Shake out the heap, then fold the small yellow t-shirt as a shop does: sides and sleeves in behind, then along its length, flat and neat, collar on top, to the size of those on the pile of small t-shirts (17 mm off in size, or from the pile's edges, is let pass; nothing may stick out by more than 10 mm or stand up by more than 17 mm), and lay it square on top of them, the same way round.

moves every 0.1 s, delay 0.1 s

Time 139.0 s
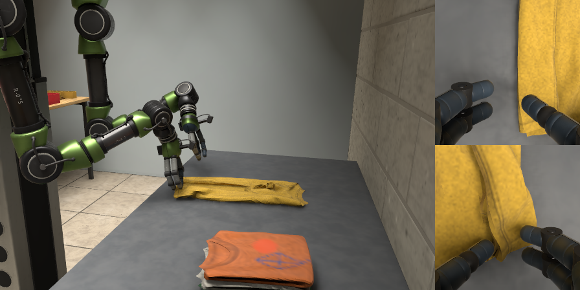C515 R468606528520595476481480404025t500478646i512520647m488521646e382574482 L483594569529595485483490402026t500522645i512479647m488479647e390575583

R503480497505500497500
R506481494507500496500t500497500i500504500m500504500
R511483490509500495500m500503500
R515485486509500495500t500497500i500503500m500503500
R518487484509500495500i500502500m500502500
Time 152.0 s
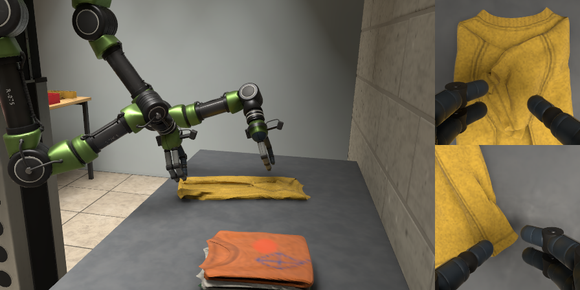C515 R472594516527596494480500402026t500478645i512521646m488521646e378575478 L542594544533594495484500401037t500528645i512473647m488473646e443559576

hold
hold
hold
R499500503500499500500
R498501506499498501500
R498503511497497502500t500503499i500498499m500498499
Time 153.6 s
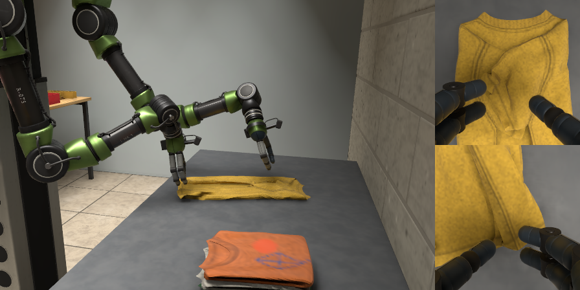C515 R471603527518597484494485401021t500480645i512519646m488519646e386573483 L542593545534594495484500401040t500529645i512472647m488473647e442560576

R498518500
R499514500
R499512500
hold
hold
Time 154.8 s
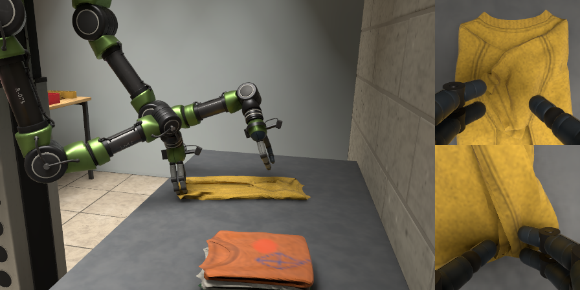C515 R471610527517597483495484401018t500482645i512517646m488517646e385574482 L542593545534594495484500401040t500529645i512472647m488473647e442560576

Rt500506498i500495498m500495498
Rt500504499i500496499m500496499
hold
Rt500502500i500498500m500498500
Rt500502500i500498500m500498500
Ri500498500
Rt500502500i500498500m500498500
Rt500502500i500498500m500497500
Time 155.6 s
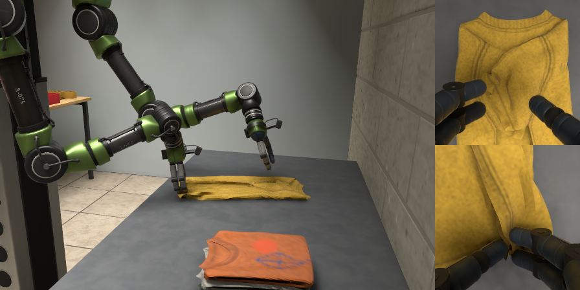C515 R471610527517597483495484401001t500491643i512510645m488510645e385574482 L542593545534594495484500401040t500529645i512472647m488473647e442560576

Ri500497500
Rt500503499m500497499
Ri500497499m500497499
Rt500504499i500497499
Rm500497499
hold
Ri500496499m500496499
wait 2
R499499500
R499497502t500504499
R499496504
R499494505m500496499
R499494507t500505498i500496498
R499494508m500495498
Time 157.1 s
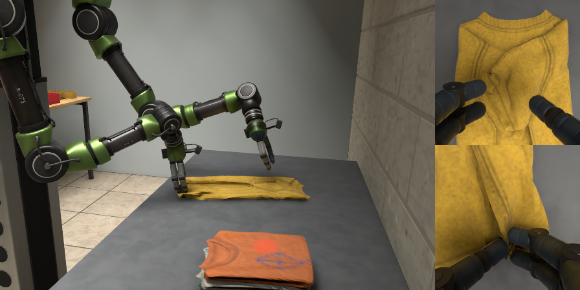C515 R471609528517597483495484401000t500492644i512509646m488509646e385573483 L542593544534594495484500401040t500529645i512472647m488473647e442560576

R499496509499500500500
R498498510i500496499
R498500510498501500500
R498501511498501500500
R499503510497501500500
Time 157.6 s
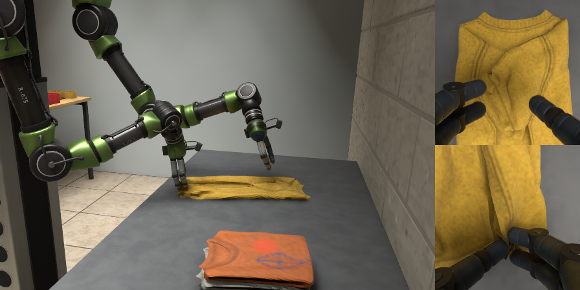C515 R471608532517597482495483402000t500492644i512508646m488509646e387573484 L542593545534594495484500401040t500529645i512472647m488473647e442560576

R500503509
R499503507498500500500
R499503505
R499502503
hold
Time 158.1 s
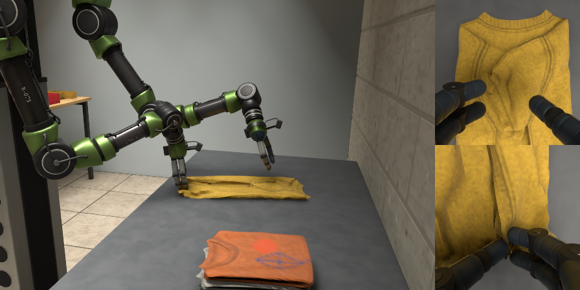C515 R471610535516596479494480402000t500492644i512508646m488509646e388573486 L542593545534594495484500401040t500529645i512472647m488473647e442560576

hold
hold
R499500497502500500500
R498500495504499500500
R498500492505499500500
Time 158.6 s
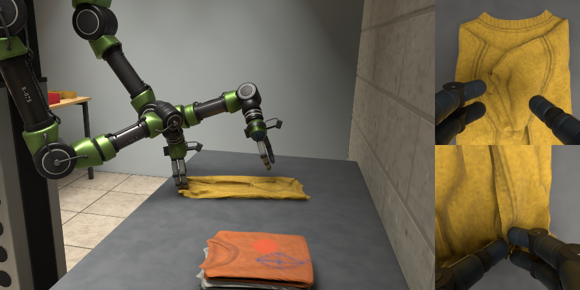C515 R471610535516597480495480402000t500492644i512508646m488509646e388573486 L542593545534594495484500401040t500529645i512472647m488473647e442560576

R497501491506499500500
R497501491506499500500
R497501492506499499500
R498500494
hold
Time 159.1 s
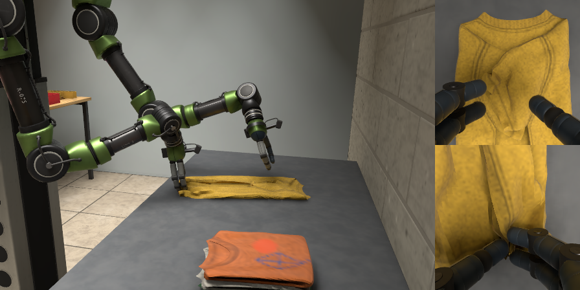C515 R470610532517598487496488401000t500492644i512508646m488509645e386573483 L541593545534594495484500401040t500529645i512472647m488473647e442560576

R499500498501500500500
hold
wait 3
R499499500t500502499i500498499m500498499
R499498500t500497500i500502500m500502500
Rt500492502i500506501m500506501
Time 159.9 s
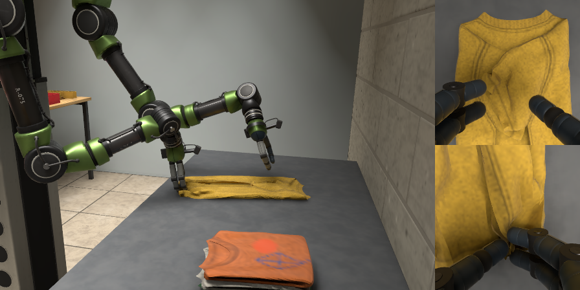C515 R470610532517598489496489401000t500492644i512508646m488509646e384574482 L541593545534594495484500401040t500529645i512472647m488473647e442560576

Rt500491502i500508501m500507501
R500498500
Ri500503500
Rt500499500
R499499499
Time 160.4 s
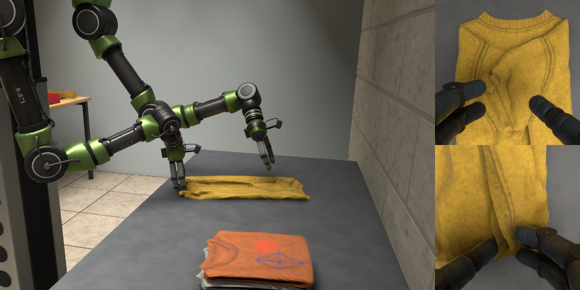C515 R470610532517598489496489401016t500483646i512516646m488516647e385574483 L542593545534594495484500401040t500529645i512472647m488473647e442560576

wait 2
R499496500i500501500
R499492500t500498500i500502500m500502500
R499486500
R499481500t500497500i500503500m500503500
R500478499501501499500
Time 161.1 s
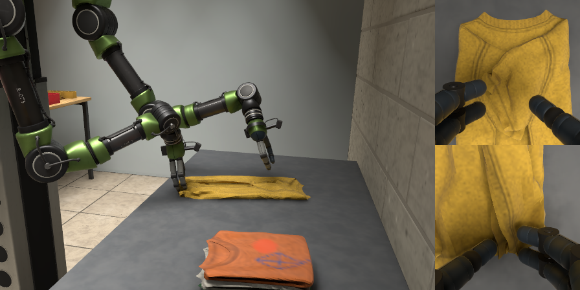C515 R470607532517598489496489401019t500481646i512518646m488518647e385574483 L542593545534594495484500401040t500529645i512472647m488473647e442560576

R501477498502503498500t500497500i500503500m500503500
R504477494503505496500
R507478491504506495500t500497500i500503500m500503500
R512480487504507495500
R516482484504507495500t500497500i500503500m500503500
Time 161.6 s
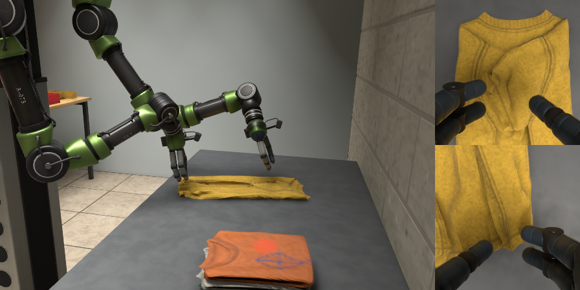C515 R472599530521597491491493401027t500477646i512521646m488521647e386573483 L541593545534594495484500401040t500529645i512472647m488473647e442560576

R519485482504507495500
R520487482504506495500i500502500m500502500
R517491484503505496500
R514493487502504497500
R508496491501503498500
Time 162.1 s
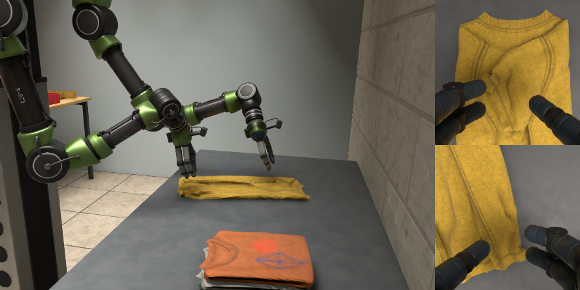C515 R480594524526596494482499402032t500475646i512524647m488524647e387573482 L542593544534594495484500401040t500529645i512472647m488473647e442560576

hold
hold
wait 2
R500501503500499501500i500499500m500499500 L500501498500499501500t500498500i500502500m500502500
R501503506500498503500t500502500i500497500m500498500 L501503495500498503500t500494499i500504499m500504499
R503506511501496505500t500504499m500497500 L504506492500496505500t500499500i500501500m500501500
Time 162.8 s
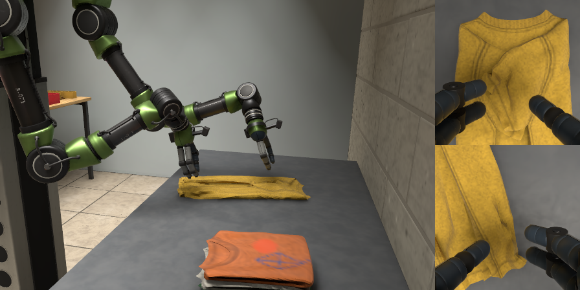C515 R481593522526596494480500402032t500475646i512524647m488524647e388573481 L541593544534594495484500401039t500529645i512472647m488473647e442560576

R504509515501494507500t500504500i500497500m500497500 L506508489501495508500t500496499i500504499m500503499
R504513517501493510500t500503500 L507511488501493510500t500501500i500499500m500499500
R505516518501492511500t500505499i500496499m500496499 L507514487501493512500t500497500i500502500m500502500
R504519516502491513500t500501500i500499500m500499500 L506517488501492512500t500498501i500502501m500502501
R504520513502491512500t500503499i500497499m500497499 L505519491501492512500t500496501i500504501m500504501
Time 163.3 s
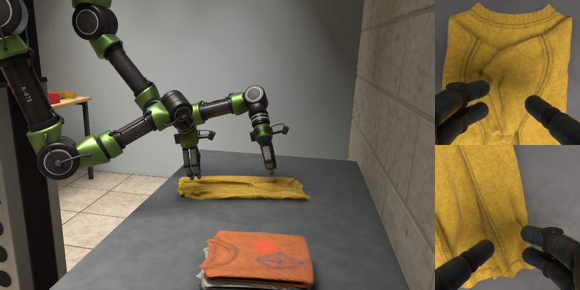C515 R482597528517599497488499401023t500480645i512520646m488520646e394571484 L544597541524597498491500400033t500525645i512475646m488475646e447556574

R502521508502492510500t500502500i500498500m500498500 L503520494501493510500t500496500i500504500m500504500
R500522504501494507500t500501500i500499500m500499500 L502521496500495507500t500496500i500505500m500505500
R499521502t500504499i500498500m500497500 L500521498500497504500t500496499i500503499m500503499
R499521500t500499500i500501500m500501500 L499520499t500499500i500503500m500502500
R499517500500500501500t500502500i500498500m500498500 L498517500t500497499i500502499m500502499
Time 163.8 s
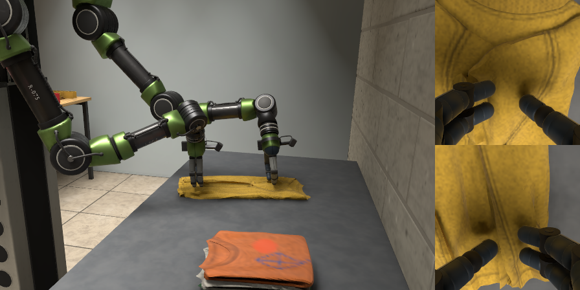C515 R483606531504600500498500400018t500483645i512518646m488518646e401569486 L545605538511599500499500400021t500519645i512481647m488481646e454550572

R499514500t500499501i500499501 L499513500t500501500i500499500m500499500
Rt500501500i500499500m500499500 Lt500497500i500502500m500502500
Rt500505498i500497499m500496499 Lt500496499i500503500m500502500
Rt500507497i500495498m500495498 Li500503499m500503499
Rt500505499i500496499m500496499
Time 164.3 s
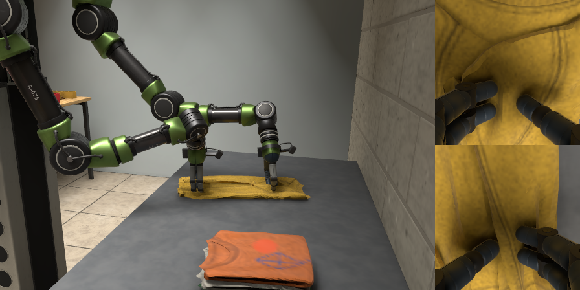C515 R483611532503600499498500400014t500485644i512516646m488516646e400569486 L545611538511599500500500400016t500516645i512483646m488483646e454550572

Rt500502500i500498500 Li500501500m500501500
Rt500500501 Lt500501501i500500501m500500501
Rt500499501i500500501m500500501 Li500499501
Rt500499501i500501501
Rt500499501
hold
R499496499 L499496499
R499492499t500499500 L499492499
R499486499 L499485499
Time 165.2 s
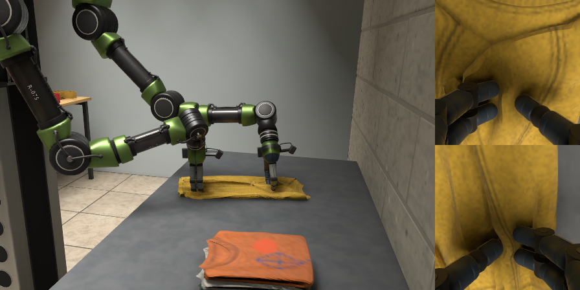C515 R483611532503600499498500400009t500487645i512513646m488513646e400569486 L545610538511599500500500400015t500515645i512484646m488484646e454550572

R499480500 L498480500
R499475499500502498500t500499500i500501500m500501500 L498475501500499498500t500501500i500499500m500499500
R499472498500504495500t500496501i500503501m500504501 L499473502500497496500t500504500i500497500m500497500
R499471495499507492500t500494501i500505501m500506501 L499471506501495494500t500505500i500496500m500496500
R500472492499509490500i500504500 L500472510501493493500t500505500i500496500m500496500
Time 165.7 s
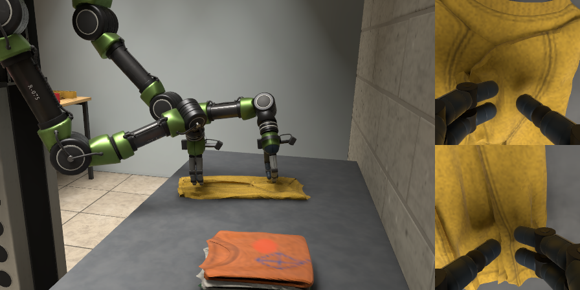C515 R483603531506600499495500400014t500484645i512515647m488515646e401569486 L545602539513599500502500400018t500518645i512482646m488482646e453551572

R501475489499510490500t500495500i500505500m500505500 L501474514501493492500
R502478488499510491500i500503500 L501478516501493492500
R501483489499508492500i500503500m500503500 L501482515500494493500
R501487491499506494500t500499500 L501486513500495495500
hold
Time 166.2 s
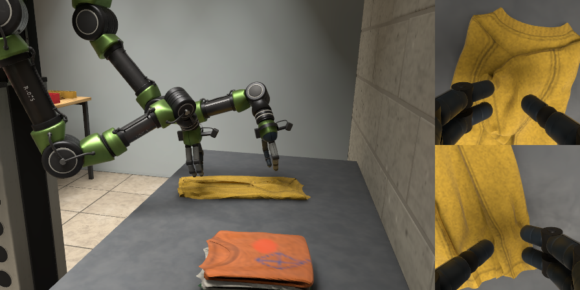C515 R484594527518598497483500401025t500478646i512521647m488521647e396571485 L546593544523597503510500401026t500522645i512479646m488479646e448555574

R500495497500502498500 L500495504
hold
hold
hold
B500500501
B500502511
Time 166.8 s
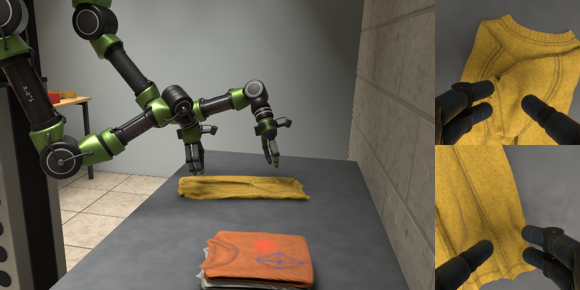C515 R485592526520598496481500402026t500478646i512521647m488521647e395571484 L547592546524597503512500401026t500522645i512479646m488479646e447556575

B500504528
B500506545
B500507554
R499500501 B499508552
B499506541
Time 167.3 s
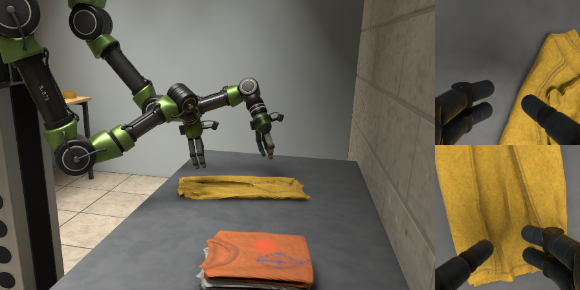C515 R485592546521598499494500400026t500478646i512521647m488521647e401571491 L544592573524597506526500403026t500522645i512479646m488479646e442556586

B500503522
hold
hold
hold
hold
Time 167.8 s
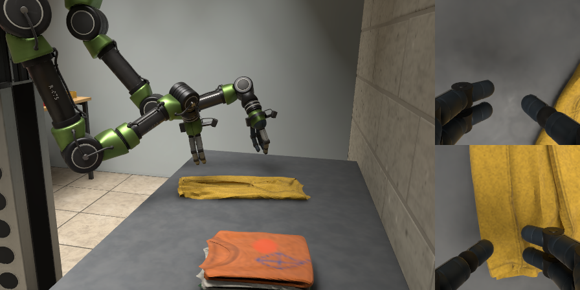C515 R484592553521598500500500400026t500478646i512521647m488521647e404571495 L541592584523597508531500405026t500522645i512479646m488479646e438556594

hold
R503499499499499498500 L501498502501501499500
R509499495499498496500 L504497503503503497500
R519498491498496493500 L509496506505505495500
R526497488497495491500 L512495509506507492500
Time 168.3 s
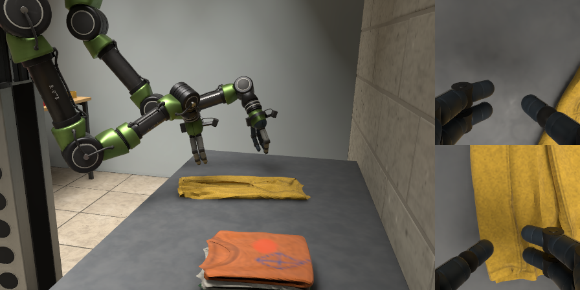C515 R486592553523597499501499400026t500478646i512521647m488521647e404571495 L542592585525596509529501404026t500522645i512479646m488479646e438556594

R533495486496493488500 L515493512508510490500
R538494485495492486500t500499500 L517492514510511489500t500501500i500499500m500499500
R540493483494491485500 L519491514511512489500
R541492482494491485500 L520490514511513488500
R541491480493491485500 L520489513511513488500
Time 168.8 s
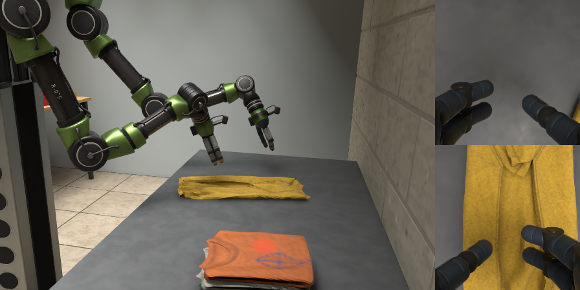C515 R501590547540591496511491401027t500477646i512521647m488521647e409570495 L550589591540590516515510402027t500523645i512478646m488478646e440555595

R540490481493491485500 L519488513512513488500
R539490481492490485500 L519488512512513489500
R538490481492490485500m500501500 L519487511512513489500
R537489481492490485500 L518487510512514489500
R536489481492490485500 L518487509512514489500
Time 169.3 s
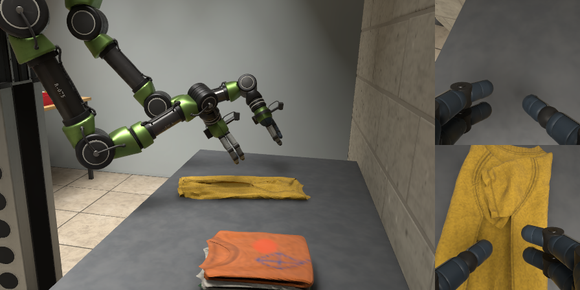C515 R516587540556582494520479404027t500477646i512521647m488522647e413568495 L557585595555581520502523403027t500523645i512478646m488478646e441554596

R535488481491490486500 L517487508512514489500
R534487482491490486500 L517486508512514489500
R533487482490490486500 L516485507513514489500
R532487482490489486500t500499500i500501500 L516485506513514490500t500501500i500499500
R531486483489489487500 L515485504513514490500
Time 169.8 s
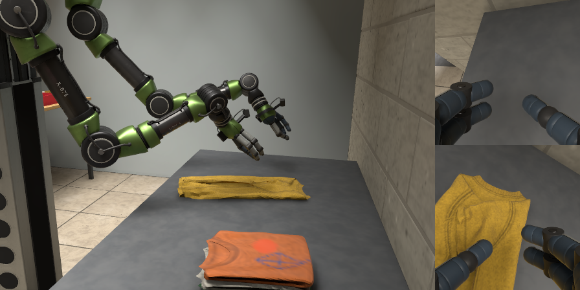C515 R530582533572570494527464411027t500477646i512521647m488522647e418567494 L565580598570568520488539409028t500523645i512478646m488478646e443552597

R530486484489489487500 L515485503513514490500
R528486485489489488500 L514485502513514490500
R527486485489489488500 L514485502513514491500
R526485486489489488500 L513485501513514491500
R525486487489488488500 L512486500513514491500
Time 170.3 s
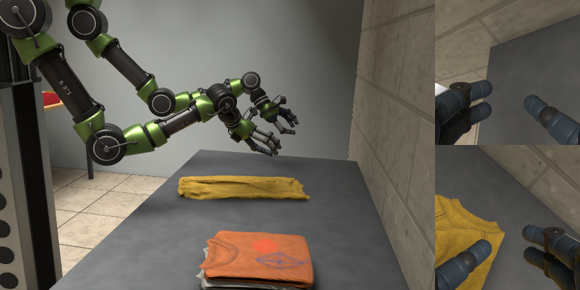C515 R542577527583556496532446422029t500476646i512522647m488522647e422565493 L571574600582555517478556420029t500524645i512477647m488478646e445551597

R524486488489488488500 L512486498513514491500
R524486488488488488500 L511486498513514491500
R522486489488488489500 L510485497514515491500
R521487490487488489500 L510486496514515492500
R520487492487488489500 L509487494514515492500
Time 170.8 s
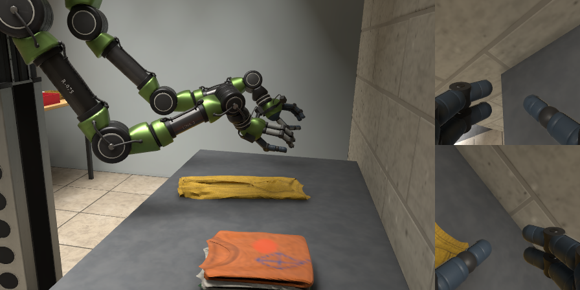C515 R552572523591542503534430437029t500476646i512522647m488522647e427563492 L577569599590543508472572437029t500524645i512477647m488478646e446549598

R519487493487487489500 L509487494514515492500
R517488494487487490500 L508488493514515492500
R517487494487487490500 L507487492514515492500
R516488494487487491500 L506488491514515493500
R515489494487487491500 L505489491514515493500
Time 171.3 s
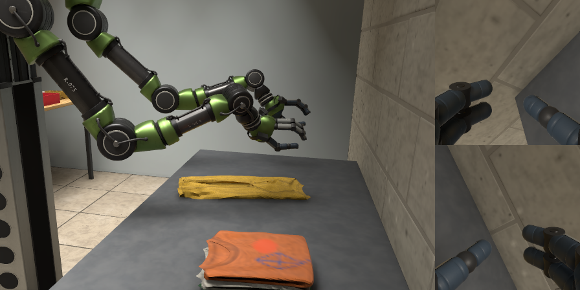C515 R560567520594531512533416457029t500476646i512522647m488522647e431560491 L580564596595532497469585458029t500524645i512477647m488478646e448547598

R514489494486487491500 L505490490514515493500
R513489494486487491500 L504490490514515493500
R513490494486487491500 L504491490514516493500
R512491495486487491500 L503491490514516493500
R511491495486487492500 L502492490515516494500
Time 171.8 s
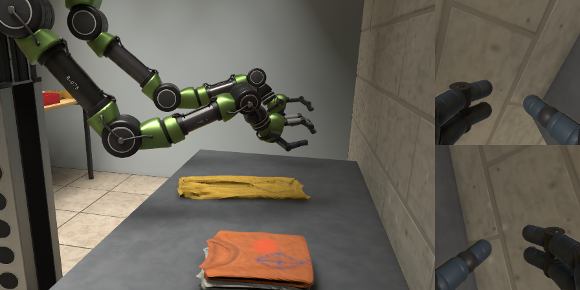C515 R566563519594523524528406479029t500476646i512522647m488522647e435558490 L583560592595525482471594481029t500524645i512477647m488478646e449546598

R510492495486487492500 L502492489515515494500
R509493494485487492500 L501493488515515494500
R509494495486487493500 L500494489514515494500
R506496496489491495500 L499496492510511496500
hold
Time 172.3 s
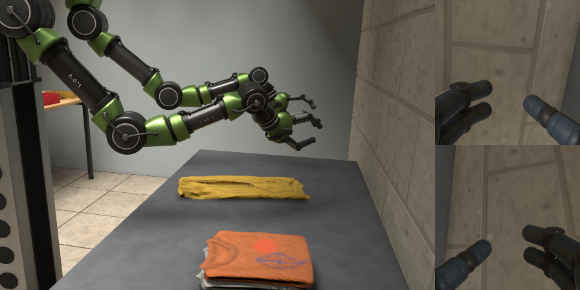C515 R571560517591519538519402504029t500476646i512522647m488522647e440554488 L584558587591522466478597507029t500524645i512477647m488478646e451544598

R500498499 L499498498
hold
hold
hold
R501498498496496498500 L499498497505505498500
R504497497491491496500 L499497493509510496500
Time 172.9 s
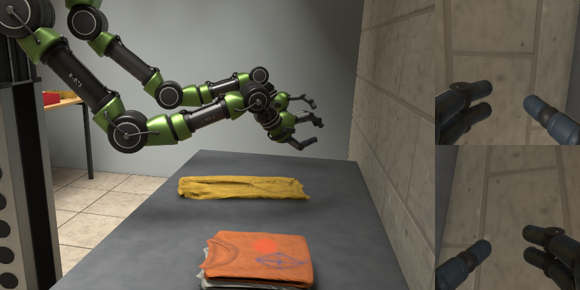C515 R571560517590519539518402506029t500476646i512522647m488522647e440554488 L584557587591523465479597509029t500524645i512477647m488478646e451544598

R506497496487488494500 L499497491513514495500
R506497496486487494500 L498497489514515495500
R505498496485486494500 L497498489515515495500
R504498497485486494500 L496499489515516495500
R503498497484486494500 L496499490515516495500
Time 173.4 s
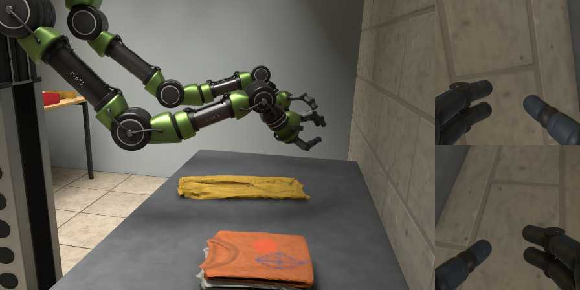C515 R573559516585520549508404525029t500476646i512522647m488522647e443552486 L583557583585524453489595528029t500524645i512477647m488478646e453542598

R502499497484486494500 L496499491516516495500
R502499497484485494500 L496500491516516495500
R502500497484485495500 L495501491516516496500
R501501498484485495500 L494502491515516496500
R500502498484485495500 L494502492515516496500
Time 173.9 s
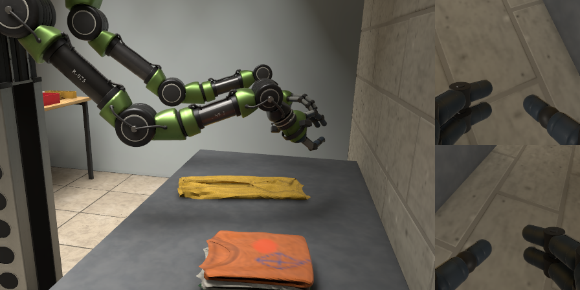C515 R574559515575526560494411545029t500476646i512522647m488522647e446549485 L582557579575530441503587549029t500524645i512477647m488478646e454541597

R500502499484485496500 L494503493515516496500
R499502499483485496500 L494503494516516496500
R499503500483485496500 L493503494516516496500
R498503500483484496500 L493504494516516496500
R498504500484484496500 L493504495516516497500
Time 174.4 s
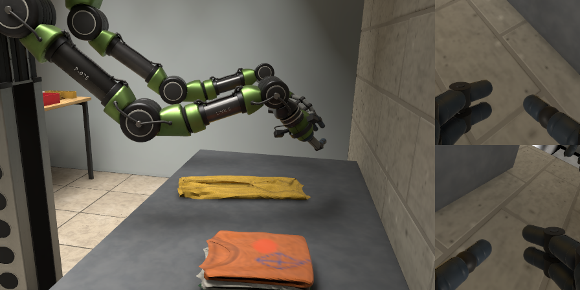C515 R574561515564536568478424561029t500476646i512522647m488522647e450545484 L580559577563540433520575563029t500524645i512477647m488478646e455539597

R497505501484484496500 L493505495516516497500
R497504501484484496500 L493505495516516497500
R496505502483484497500 L492505494516516497500
R496505502483483497500 L492505493516517497500
R495505503483483497500 L492505492516517497500
